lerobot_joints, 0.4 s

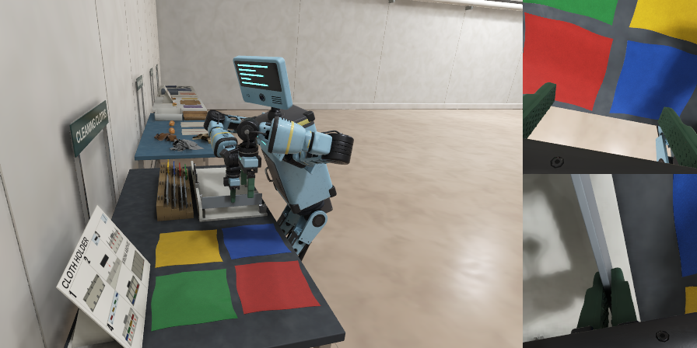R joints 126 -8 -110 104 -81 66 107, 313 101 84, 0 0 -100, -1 100 0, 5. L joints 47 110 -8 112 114 -99 18, 329 500 311, 0 0 -100, 0 -100 0, 110. Torso joints 444. Base. Camera 547 1519 743, -24 -91 -34, -97 24 4
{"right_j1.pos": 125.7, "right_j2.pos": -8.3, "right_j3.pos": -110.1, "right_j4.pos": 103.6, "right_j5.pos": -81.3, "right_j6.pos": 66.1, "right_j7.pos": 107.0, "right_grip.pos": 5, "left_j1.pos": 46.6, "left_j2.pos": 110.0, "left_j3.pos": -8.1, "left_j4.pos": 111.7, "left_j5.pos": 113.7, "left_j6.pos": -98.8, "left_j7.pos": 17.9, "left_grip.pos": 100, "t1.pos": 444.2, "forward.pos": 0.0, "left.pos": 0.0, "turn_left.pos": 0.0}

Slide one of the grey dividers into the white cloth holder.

{"right_j1.pos": 125.3, "right_j2.pos": -8.5, "right_j3.pos": -110.5, "right_j4.pos": 103.5, "right_j5.pos": -81.8, "right_j6.pos": 65.8, "right_j7.pos": 107.1, "right_grip.pos": 0, "left_j1.pos": 46.6, "left_j2.pos": 110.0, "left_j3.pos": -8.1, "left_j4.pos": 111.7, "left_j5.pos": 113.7, "left_j6.pos": -98.8, "left_j7.pos": 17.9, "left_grip.pos": 100, "t1.pos": 444.2, "forward.pos": -0.1, "left.pos": 0.0, "turn_left.pos": 0.0}
